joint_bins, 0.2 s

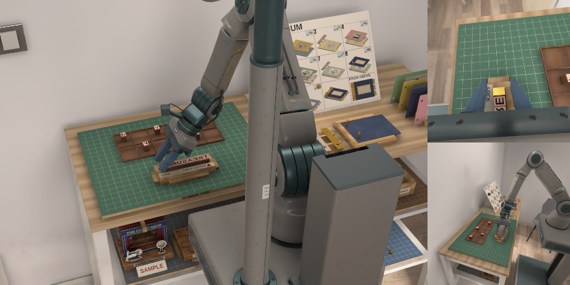R joints 6 42 19 123 68 28 33, 465 207 884, -1 63 -78, 100 1 -1, 38. Torso joints 570. Base. Camera -822 492 1932, 76 -26 -60, -33 -94 -1

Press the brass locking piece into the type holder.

128 117 123 130 119 137 139 88 128 128 128 128
